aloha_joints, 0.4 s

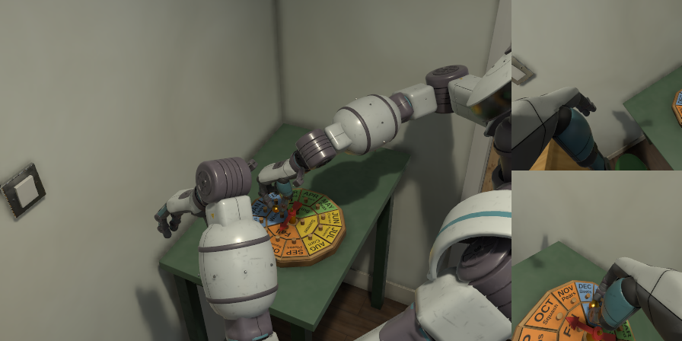R joints 78 52 -76 117 33 -72 69, 679 -172 118, 2 0 -100, 100 0 2, 6, tips 22 38 153, 24 74 155, 9 56 79. L joints 58 27 -19 122 28 -112 32, 673 188 315, 0 0 -100, -100 0 0, 119, tips 21 14 152, 30 -130 154, 6 -130 154. Torso joints 511. Base. Camera 45 870 1205, 43 -66 -62, -86 -50 -8
[1.008, 0.468, -0.335, 2.124, 0.494, -1.953, 0.554, 1.00, 0.021, 0.014, 0.152, 0.030, -0.130, 0.154, 0.006, -0.130, 0.154, 1.354, 0.913, -1.331, 2.036, 0.581, -1.257, 1.204, 0.05, 0.022, 0.038, 0.153, 0.024, 0.074, 0.155, 0.009, 0.056, 0.079, 0.511, 0.000, 0.000, 0.000]

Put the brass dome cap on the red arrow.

[1.010, 0.468, -0.336, 2.123, 0.493, -1.953, 0.553, 1.00, 0.021, 0.014, 0.152, 0.030, -0.130, 0.154, 0.006, -0.130, 0.154, 1.324, 1.019, -1.329, 2.096, 0.591, -1.200, 1.187, 0.00, 0.022, 0.045, 0.151, 0.025, 0.068, 0.153, 0.009, 0.056, 0.079, 0.511, 0.000, 0.000, 0.000]
